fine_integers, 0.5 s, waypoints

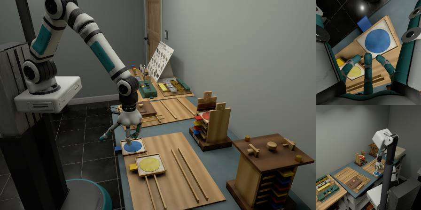R 513 -198 78, -2 -1 -100, 96 29 -3, 92, tips 0 -124 123, 114 -37 128, 17 23 146, 5 -8 129, -27 -9 146. Base. Camera 667 -1022 647, -3 90 -44, 100 3 -1
51259,-19850,7777,-18629,-25138,349,9241,0,-12434,12310,11446,-3689,12750,1716,2334,14647,522,-771,12943,-2711,-894,14640,0,0,0

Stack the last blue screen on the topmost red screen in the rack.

45177,-18894,5152,-11350,-30481,-1461,9203,0,-12414,12358,11784,-3840,12311,1755,2395,14662,522,-787,12940,-2752,-891,14679,-23,24,-1
